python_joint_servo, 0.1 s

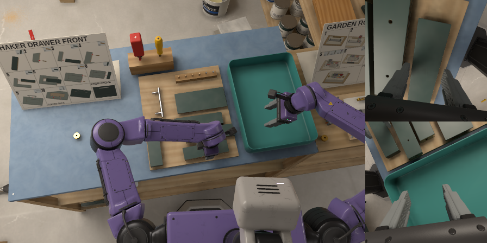R joints 113 65 61 114 90 74 -62, 472 -207 1005, 5 37 -93, 99 -14 0, 60. L joints 94 24 70 113 62 85 -17, 381 22 902, 0 0 -100, -99 -15 0, 59. Torso joints 795. Base. Camera 86 125 2066, 33 -1 -94, -4 -100 0
right.servo_j([1.980, 1.138, 1.073, 1.984, 1.570, 1.288, -1.081])
right.gripper.move(0.060)
left.servo_j([1.644, 0.415, 1.213, 1.972, 1.073, 1.477, -0.289])
left.gripper.move(0.059)
torso.move(0.795)
base.move(0.000, 0.000, 0.000)

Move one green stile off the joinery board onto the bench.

right.servo_j([1.983, 1.138, 1.074, 1.984, 1.570, 1.292, -1.081])
left.servo_j([1.610, 0.412, 1.210, 1.960, 1.042, 1.471, -0.279])
torso.move(0.794)
